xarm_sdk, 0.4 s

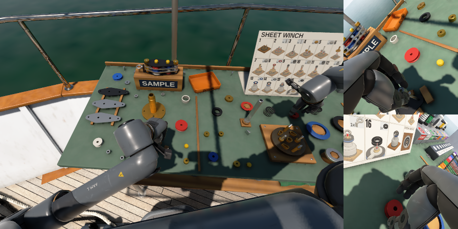R 452 -666 35, 0 0 -100, 19 -98 0, 47, tips 17 15 123, 26 78 125, 6 78 124, -13 40 67. L 390 -13 86, 0 3 -100, -87 50 2, 6, tips 17 -34 123, 24 -56 125, 6 -58 124, -14 -42 56. Base. Head -10 54. Camera 122 -13 610, 58 -10 -81, -17 -99 0
right.set_servo_cartesian([452.1, -666.1, 35.2, 180.0, -0.3, 11.1])
right.set_gripper_position(413)
right.move_thumb(16.6, 15.1, 123.5)
right.move_index(26.4, 78.1, 124.7)
right.move_middle(5.6, 78.5, 124.4)
right.move_ring(-13.1, 40.1, 66.6)
left.set_servo_cartesian([390.2, -13.1, 86.1, 178.9, 1.4, -119.8])
left.set_gripper_position(57)
left.move_thumb(16.8, -34.1, 123.0)
left.move_index(24.3, -56.4, 124.5)
left.move_middle(5.6, -57.7, 124.1)
left.move_ring(-13.5, -42.5, 56.2)
base.move(0.0, 0.0, 0.0)
head.move(-9.9, 54.0)

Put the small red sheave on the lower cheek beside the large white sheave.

right.set_servo_cartesian([451.4, -665.4, 19.2, 180.0, -0.3, 11.1])
right.set_gripper_position(411)
right.move_thumb(16.7, 15.1, 123.5)
right.move_index(26.2, 78.2, 124.7)
right.move_middle(5.6, 78.8, 124.4)
right.move_ring(-13.2, 40.3, 66.4)
left.set_servo_cartesian([391.8, -12.9, 78.0, 178.9, 1.3, -119.8])
left.set_gripper_position(0)
left.move_thumb(18.0, -45.9, 119.1)
left.move_index(24.3, -50.1, 122.4)
left.move_middle(5.6, -52.0, 121.3)
left.move_ring(-13.4, -42.1, 56.9)
